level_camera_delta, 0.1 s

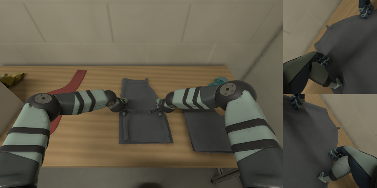R 106 675 462, 1 100 0, -6 0 100, 59, tips 12 3 105, 18 75 105, 3 75 105, -11 76 102. L -98 671 464, 0 100 1, -5 1 -100, 59, tips 13 -3 105, 18 -75 105, 3 -75 105, -11 -76 102. Base. Head 0 49. Camera 690, 0 75 66, 100 0 0

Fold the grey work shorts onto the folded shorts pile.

R501505500499500500501t500499500i500500500m500501500r500499500 L500503501500500500501t500500500i500500500m500500500r500501500 B500500500
